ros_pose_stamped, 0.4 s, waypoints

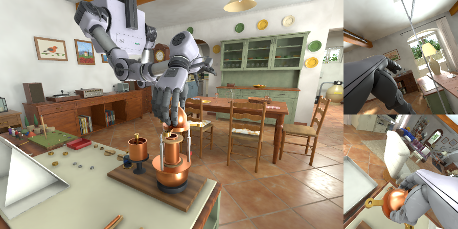R 613 -384 346, 0 0 -100, 16 -99 0, 52, tips 16 14 124, 24 80 126, 5 81 125, -13 72 122, -34 73 110. L 456 249 426, 66 -26 -71, -75 -13 -65, 96, tips 15 12 123, 26 -105 124, 5 -106 125, -16 -106 122, -40 -102 103. Base. Camera 836 -771 467, -51 83 -25, 85 52 -1
right_pose: {position: {x: 0.6128, y: -0.3841, z: 0.3461}, orientation: {x: 0.997, y: 0.079, z: -0.001, w: 0.002}}
right_gripper: {position: 0.0515}
right_thumb: {thumb_x: 0.0156, thumb_y: 0.0141, thumb_z: 0.1245}
right_index: {index_x: 0.0235, index_y: 0.0803, index_z: 0.1255}
right_middle: {middle_x: 0.0050, middle_y: 0.0809, middle_z: 0.1254}
right_ring: {ring_x: -0.0130, ring_y: 0.0723, ring_z: 0.1216}
right_little: {little_x: -0.0335, little_y: 0.0732, little_z: 0.1095}
left_pose: {position: {x: 0.4564, y: 0.2486, z: 0.4261}, orientation: {x: -0.663, y: 0.643, z: -0.354, w: 0.146}}
left_gripper: {position: 0.0960}
left_thumb: {thumb_x: 0.0150, thumb_y: 0.0120, thumb_z: 0.1231}
left_index: {index_x: 0.0259, index_y: -0.1054, index_z: 0.1244}
left_middle: {middle_x: 0.0050, middle_y: -0.1062, middle_z: 0.1253}
left_ring: {ring_x: -0.0161, ring_y: -0.1063, ring_z: 0.1217}
left_little: {little_x: -0.0397, little_y: -0.1020, little_z: 0.1032}
base: {forward: 0.0000, left: 0.0000, turn_left: 0.000}

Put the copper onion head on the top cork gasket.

right_pose: {position: {x: 0.6130, y: -0.3844, z: 0.3472}, orientation: {x: 0.997, y: 0.077, z: 0.000, w: 0.002}}
right_gripper: {position: 0.0360}
right_thumb: {thumb_x: 0.0176, thumb_y: 0.0430, thumb_z: 0.1185}
right_index: {index_x: 0.0220, index_y: 0.0620, index_z: 0.1226}
right_middle: {middle_x: 0.0050, middle_y: 0.0703, middle_z: 0.1235}
right_ring: {ring_x: -0.0134, ring_y: 0.0721, ring_z: 0.1215}
right_little: {little_x: -0.0333, little_y: 0.0735, little_z: 0.1095}
left_pose: {position: {x: 0.4567, y: 0.2485, z: 0.4264}, orientation: {x: -0.663, y: 0.643, z: -0.354, w: 0.146}}
base: {forward: -0.0034, left: 0.0365, turn_left: -0.038}
